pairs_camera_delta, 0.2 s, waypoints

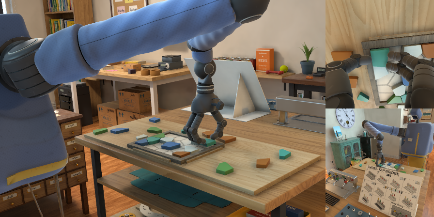R 158 117 1476, 5 97 22, -85 16 -51, 36, tips 0 -31 159, 15 28 160, -15 27 160. Camera 1341, -6 -97 -23

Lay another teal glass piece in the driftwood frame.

position x=+1 y=+6 z=+2 rotation rx=+0.1 ry=+0.0 rz=+0.0 grip=-2
